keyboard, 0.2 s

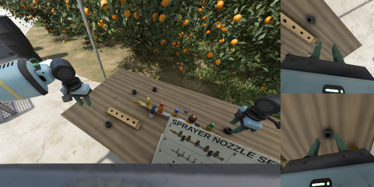R 530 510 231, 0 100 0, -46 0 -89, 50. L -300 405 318, 0 100 0, -100 0 1, 34. Base. Camera 575, 0 72 69, 100 0 0

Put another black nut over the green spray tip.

R> a1 f9 s2
